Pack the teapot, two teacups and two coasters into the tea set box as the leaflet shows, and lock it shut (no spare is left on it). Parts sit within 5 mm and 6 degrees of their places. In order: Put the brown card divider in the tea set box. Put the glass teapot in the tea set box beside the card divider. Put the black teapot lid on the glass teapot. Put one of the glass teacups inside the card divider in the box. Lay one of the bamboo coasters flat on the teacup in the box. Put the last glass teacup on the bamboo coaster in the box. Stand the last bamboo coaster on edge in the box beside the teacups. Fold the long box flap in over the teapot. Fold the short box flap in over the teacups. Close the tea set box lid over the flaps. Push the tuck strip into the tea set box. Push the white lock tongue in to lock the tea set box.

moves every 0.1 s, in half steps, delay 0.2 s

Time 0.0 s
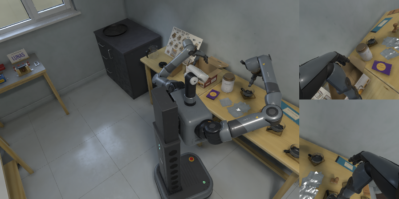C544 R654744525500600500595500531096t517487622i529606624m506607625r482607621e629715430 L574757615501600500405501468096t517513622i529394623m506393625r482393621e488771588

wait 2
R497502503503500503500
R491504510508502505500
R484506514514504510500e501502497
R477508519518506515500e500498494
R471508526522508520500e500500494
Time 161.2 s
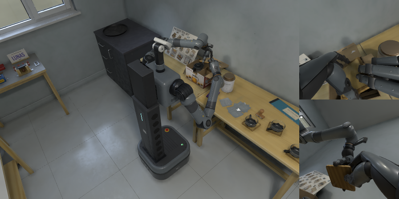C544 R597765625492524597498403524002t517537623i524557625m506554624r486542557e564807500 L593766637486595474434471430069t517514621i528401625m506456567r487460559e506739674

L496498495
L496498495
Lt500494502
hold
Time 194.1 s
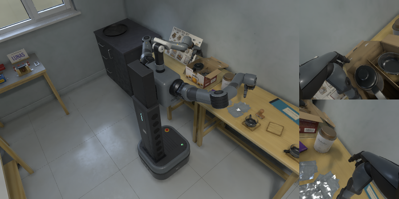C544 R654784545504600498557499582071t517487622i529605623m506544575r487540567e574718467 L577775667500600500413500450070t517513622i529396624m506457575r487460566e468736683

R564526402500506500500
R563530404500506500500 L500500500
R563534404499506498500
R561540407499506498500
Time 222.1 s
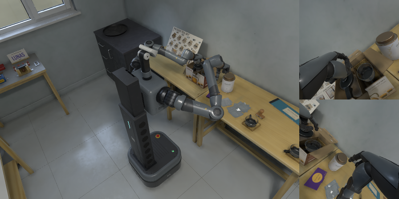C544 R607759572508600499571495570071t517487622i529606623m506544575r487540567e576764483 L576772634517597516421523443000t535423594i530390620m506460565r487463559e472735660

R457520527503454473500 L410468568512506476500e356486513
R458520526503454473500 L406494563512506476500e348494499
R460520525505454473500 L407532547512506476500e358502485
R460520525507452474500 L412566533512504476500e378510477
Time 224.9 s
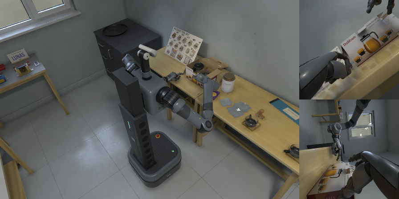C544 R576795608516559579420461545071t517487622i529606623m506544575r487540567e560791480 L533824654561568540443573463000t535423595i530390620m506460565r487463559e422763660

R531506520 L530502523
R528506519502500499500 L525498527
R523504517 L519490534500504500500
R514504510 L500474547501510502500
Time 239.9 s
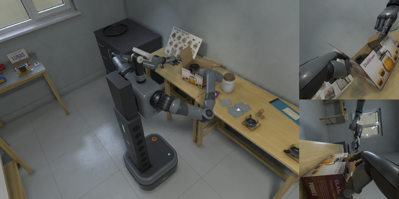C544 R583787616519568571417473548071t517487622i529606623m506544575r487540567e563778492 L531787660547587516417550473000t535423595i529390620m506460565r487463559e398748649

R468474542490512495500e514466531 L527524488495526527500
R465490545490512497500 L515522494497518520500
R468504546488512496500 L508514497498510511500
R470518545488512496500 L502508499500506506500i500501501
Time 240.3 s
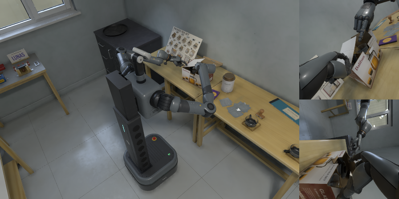C544 R577781624530573561422482559071t517487622i529606623m506544575r487540567e567769497 L538791655530595503405530488000t535423595i530389620m506460565r487463559e410741654

R475528541488512496500
R481534530490510497500
R491530521492508496500 Li500502501
R497520510
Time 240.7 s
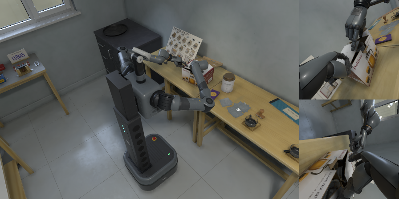C544 R572785633537577551427490567072t516486622i529606623m506544575r487540567e567768507 L538792655526596502404527492000t535423595i530389620m506460565r487463559e413740655

R499508503498500501500i500499500 Li500502501
Rt501502501 Li500501500
R500500500500500500500
Li500500499
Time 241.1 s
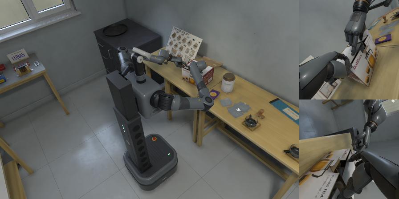C544 R571789635539579548428493569072t516486622i529606623m506544575r487540567e566768510 L538792655526597502404526492000t535423595i529390621m506460565r487463559e413740655

Li500499500
L500498500
L495484504499496498500
Rt502501500 L490472514500492496500
Ri500497500 L490484548501496485500
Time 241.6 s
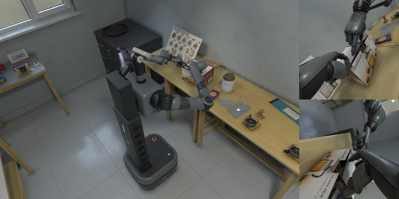C544 R571789635539579548429493570071t517487622i529606623m506544575r487540567e566768510 L538792655526596502404526492000t535423595i530390621m506460565r487463559e413740655

R500502500t501500500i499496501 L495510583502504471500
Ri499495502 L505530599502506465500
Ri499494502 L517540592502506465500
Ri499493502 L533550577503504469500
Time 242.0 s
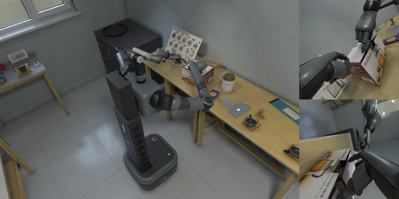C544 R571789635539578548428493569070t517488622i529604623m506544575r487540567e566768510 L537790668540592503409540491000t535423595i530390621m506460565r487463559e409739654

Ri499493502 L548558565502502471500
Ri500494501 L560562559503502473500
Ri500495501 L566564557503502473500
L568558545502500476500
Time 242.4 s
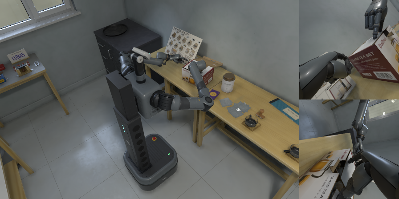C544 R571789635539578548428493569067t517487622i528599625m506544575r487540567e566768510 L546801684560580503420560494000t535423595i530390621m506460565r487463559e415752655

Ri500496501 L569550532502500482500
L568534515502500489500
L568518505502500493500
Rt501500500 L564504500501496497500
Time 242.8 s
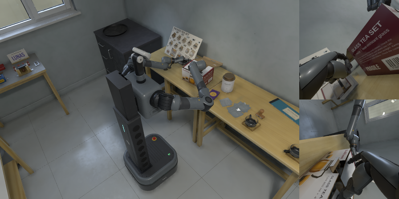C544 R571789635539578548428493569067t517487622i528596626m506544575r487540567e566768510 L560812693571570503430572496000t535423595i530390621m506460565r487463559e433766655

L561488499500492500500
Rt501500499 L551474500499482503500
L540458504500474506500
Rt500501499 L525446510500474511500
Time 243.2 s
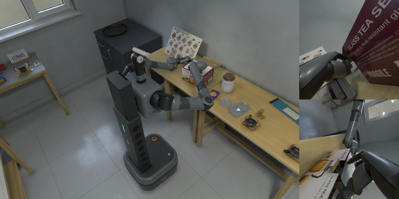C544 R571789635539578548428493569066t517487622i528596626m506544575r487540567e566768510 L573812693573569506432573493000t535423595i530390621m506460565r487463559e447770652

Rt500502500 L513430517499490515500i500499499
Rt501503501i500498500 L507422512498504518500
Rt501505501 L499434509499510515500i500499499
Rt501505501 L490462502498512511500
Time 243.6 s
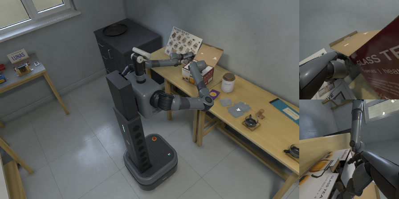C544 R571789635539578548428493569066t517488621i528596626m506544575r487540567e566768510 L578800696565575513427566485000t535423595i529390621m506460565r487463559e448774650

Rt501503501 L487470505498512507500
L486468507498510507500e515410501
Ri500497501 L486466503499512509500e513430495
L478454491500520511500e510424492
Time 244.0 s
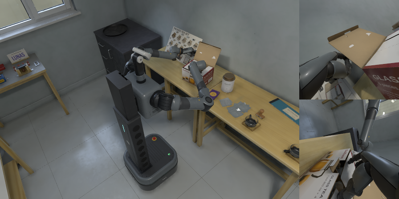C544 R571789635539578548428493570062t518492622i528596626m506544575r487540567e566768510 L577790696561579507422561491000t535423595i530390620m506460565r487463559e450745657

L466436483499528515500e506410487
L457430476501530521500e501412485
L453432471502530523500e491434486
L449442461503532525500i500500501e484454491
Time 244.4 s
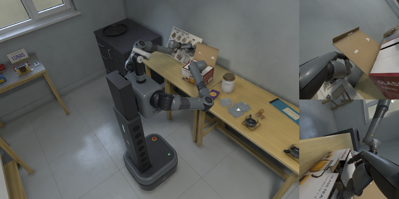C544 R571789635539579548428493569061t518492622i528596626m506544575r487540567e566768510 L571779693554584498416554504000t535423595i530390620m506460565r487463559e452729655

Ri500498500 L445454454504532528500e480462492
Ri500499500 L446468452505528530500e480468492
L450480450507524531500i500499500e480472492
L461490459507518525500e485480495
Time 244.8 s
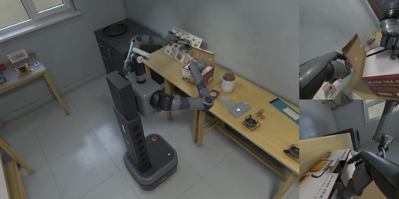C544 R571789635539578548428493569061t518492622i528595626m506544575r487540567e566769510 L559767684536593491411537524000t535423595i530389621m506460565r487463559e448717653

L475496473504512516500e492488496
L486500486501506508500i500501500e497496499
Rt499500500 L496500495i500502500
Rt499500500
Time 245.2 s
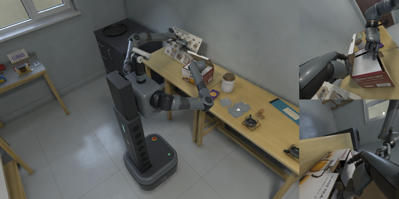C544 R571789635539578548428493570061t518492622i528596626m506544575r487540567e566769510 L551765677520598492409522536000t535423595i530388621m506460565r487463559e444712652

Rt499500500 L502500499500502500500i500500499
Rt501500500 Li500502500
Ri500499500
hold
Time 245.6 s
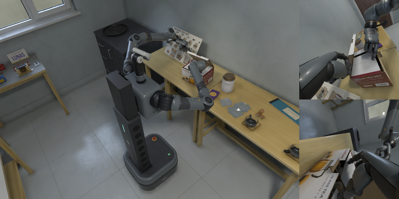C544 R571789635539578548429493570062t517492622i528596626m506544575r487540567e566769510 L551765677520598492409521537000t535423595i530389620m506460565r487463559e444712651

Li500502501
Li500503501
hold
Rt502500500 Li500502501
Ri500498501
hold
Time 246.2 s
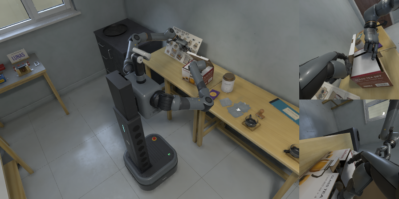C544 R571789635539578548428493569062t517492622i528596626m506544575r487540567e566769510 L551765676520598492409521537000t535423595i529391621m506460565r487463559e444712651

Li500501500
Li500499500
Ri500499500
Ri500500499
hold
Ri500501500
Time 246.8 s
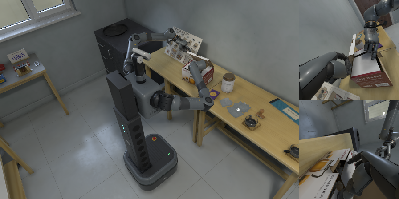C544 R571789635539578548428493569061t518492622i528595626m506544575r487540567e566769510 L551765676520598492409521537000t535423595i529390621m506460565r487463559e444712652

R491500488
R478496474
R469492458499502498500i500499500
R471494445
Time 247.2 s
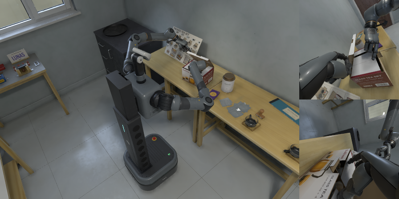C544 R571789635539578548428493570062t518492622i528597626m506544575r487540567e566769509 L551765677520598492409522537000t535423595i530390621m506460565r487463559e444712652

R489494442497506497500t500499500i501504499 L493504494501500502500i500501500
R513496444492510495500t499496500i501508498 L488510485501498504500
R530496448491512493500i501508498 L479518473502496506500e468502506
R540496451490514491500t499497500 L470524464505496507500e456508508
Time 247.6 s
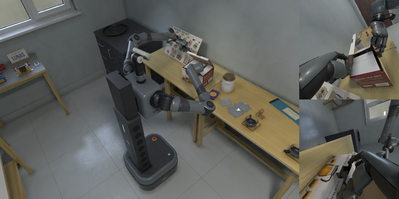C544 R565787624541578546430495571062t519492622i528597626m506544575r487540567e567770500 L550765676519598492409521536000t535423595i530390621m506460565r487463559e444712651

R541496455489514493500t499499500 L468530461504496505500e457508505
R538496458491514493500i500501500 L473534461501496504500e463512505
R531498469493510494500 L477540462501496502500e470512505
R519500482494506496500 L480542465501494502500e475508503
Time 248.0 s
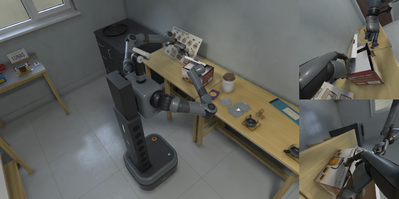C544 R573787613550579536437504578071t517487622i529605624m506544575r487540567e568767492 L545771670516599495407517534000t535423595i529390621m506460565r487463559e436712652

R509498490 L484542470499494503500i500500499e481506501
L487538475499496503500e489504500
R500500500 L490534480501498502500i500499500
L495526487501498502500i500501501
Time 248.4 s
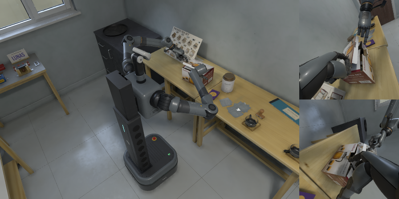C544 R578786608554578530442509581071t517487622i529605624m506544575r487540567e568765489 L541779662514599495406515529000t535423595i529390620m506460565r487463559e430714653

L497518492
L499508496500500500500i500501501
hold
hold
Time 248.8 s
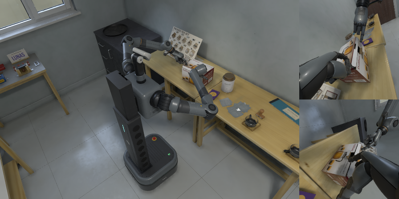C544 R578786608554578530442509581071t517487622i529605624m506544575r487540567e568765489 L539785659513599496405514528000t535423595i530390620m506460565r487463559e429715653

R506498504 L500498500
R510498511503500501500 L500498500500498500500
R514500514
R513500512
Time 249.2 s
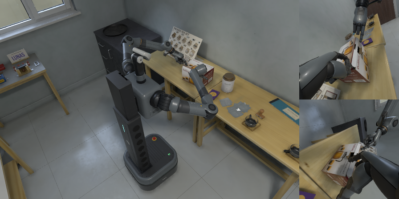C544 R579786608554578530442509581071t517487622i529605624m506544575r487540567e568765489 L539785659514599496405514528000t535423595i530390621m506460565r487463559e429715653

R510500509
R507500506
R504500505 L500502500i500500499
L500504500
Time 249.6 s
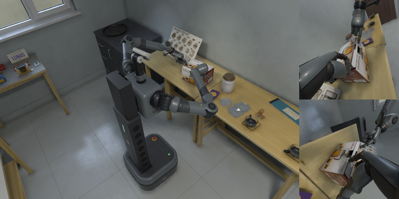C544 R581786610554578531442508581071t517487622i529605624m506544575r487540567e569765491 L539785659514599496405514527000t535423595i530390621m506460565r487463559e429715653

L499506498
L499506498i500501500
R499500498 L499506498
L499506496
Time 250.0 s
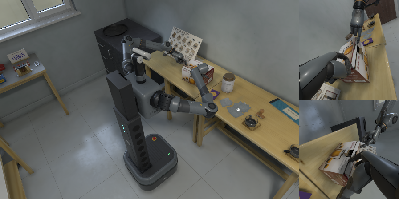C544 R582786611554578531442508581071t517487622i529605624m506544575r487540567e569765492 L539785659514599496405515527000t535423595i530389620m506460565r487463559e429715653

R499500498 L499506496i500500501
R497500497 L499506498501498502500
R494500496 L499506498i500501501
R493498494 L499506498i500502501
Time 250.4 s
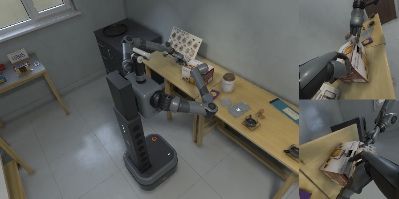C544 R582786611554578531442508581071t517487622i529605624m506544575r487540567e569765492 L539787658514599496405515527000t535423595i530389620m506460565r487463559e428716653

Li500502501
Li500502501
hold
hold
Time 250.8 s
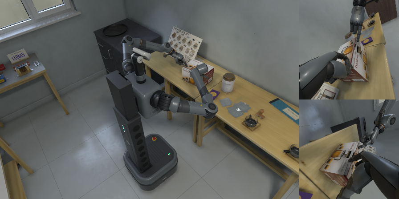C544 R580786610554578531442508581071t517487622i529605624m506544575r487540567e568765491 L539788658513599496404514526000t535423595i530389621m506460565r487463559e429716653

R486502490 L499504498
R470506483499502498500 L499508496
R462514484500502496500 L498510494502500499500i500501500
R462522489502500495500 L500510496
R468532501503500497500 L499510498i500501500
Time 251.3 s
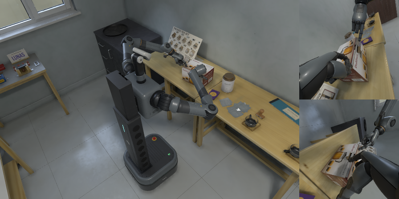C544 R578787608554578531442508581071t517487622i529605624m506544575r487540567e568766489 L539789658513599496404514526000t535423595i530390621m506460565r487463559e429716653

R479538512503500497500 L500508500
R486540520503500497500 L500510500
R489540523 L500512500
R490542525501500497500
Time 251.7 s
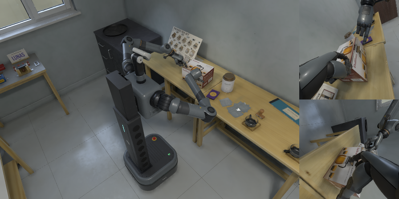C544 R570794609557575532443508581071t517487622i529605624m506544575r487540567e566771488 L539790657514599497405515526000t535423595i530390620m506460565r487463559e428716654

R492538524503500497500
R495524515 Li500503501
R500508504
hold
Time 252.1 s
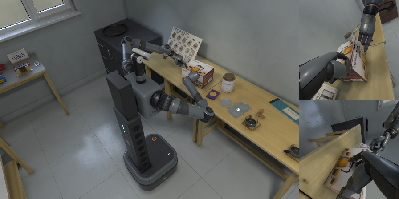C544 R568802613559574533443508582071t517487622i529605624m506544575r487540567e564776492 L539790657515599497405516526000t535423595i530389620m506460565r487463559e428717654

hold
R504492505 Li500503502
R508482510 Li500504502
R509478512500498500500
R506480511
